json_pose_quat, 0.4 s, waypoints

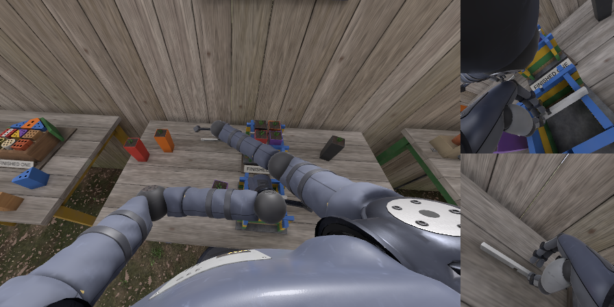R 705 -112 45, 10 -2 -99, 95 -29 10, 16, tips 15 31 124, 24 62 126, 6 62 125, -10 40 66, -21 39 59. L 292 -182 150, 0 0 -100, -94 33 0, 2, tips 14 -38 124, 23 -54 125, 6 -55 126, -10 -43 56, -22 -42 51. Base. Camera 121 -18 702, 56 -15 -82, -26 -97 0
{"right": {"position": [0.705, -0.112, 0.045], "rotation": [0.039, 0.801, 0.597, 0.032], "gripper": 0.016, "thumb": [0.015, 0.031, 0.124], "index": [0.024, 0.062, 0.126], "middle": [0.006, 0.062, 0.125], "ring": [-0.010, 0.040, 0.066], "little": [-0.021, 0.039, 0.059]}, "left": {"position": [0.292, -0.182, 0.150], "rotation": [0.001, -0.577, 0.817, -0.001], "gripper": 0.002, "thumb": [0.014, -0.038, 0.124], "index": [0.023, -0.054, 0.125], "middle": [0.006, -0.055, 0.126], "ring": [-0.010, -0.043, 0.056], "little": [-0.022, -0.042, 0.051]}, "base": [0.000, 0.000, 0.000]}

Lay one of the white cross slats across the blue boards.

{"right": {"position": [0.705, -0.112, 0.036], "rotation": [0.042, 0.801, 0.596, 0.034], "index": [0.024, 0.063, 0.125]}, "left": {"position": [0.292, -0.183, 0.150], "rotation": [0.001, -0.577, 0.817, 0.000], "gripper": 0.000, "thumb": [0.017, -0.055, 0.117], "index": [0.022, -0.048, 0.122], "middle": [0.006, -0.045, 0.122], "ring": [-0.010, -0.044, 0.056]}, "base": [0.000, 0.000, -0.001]}
